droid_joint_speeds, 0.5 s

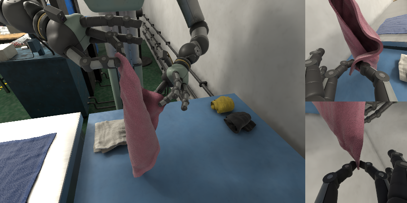R joints 49 51 -60 118 -21 -13 5, 601 -14 1257, 57 78 -27, -66 63 41, 0, tips 0 -7 145, 23 78 145, 0 10 148, -23 78 145. L joints -5 33 -18 116 -24 -15 90, 551 90 1090, 72 -63 -29, -68 -54 -50, 0, tips 0 8 146, 23 -78 145, 0 -9 147, -23 -78 145. Torso joints 936. Base. Camera 904 4 1378, -77 14 -62, 19 98 -2

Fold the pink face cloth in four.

[-0.05, -0.11, 0.01, 0.03, -0.02, -0.32, 0.34, 1.00, 0.000, 0.000, 0.000, 0.000, 0.000, 0.000, 0.000, 0.000, 0.000, 0.000, 0.000, 0.000, 0.01, 0.10, 0.05, 0.07, 0.04, -0.12, -0.14, 1.00, 0.000, 0.000, 0.000, 0.000, 0.000, 0.000, 0.000, 0.000, 0.000, 0.000, 0.000, 0.000, 0.000, 0.000, 0.000, 0.000]
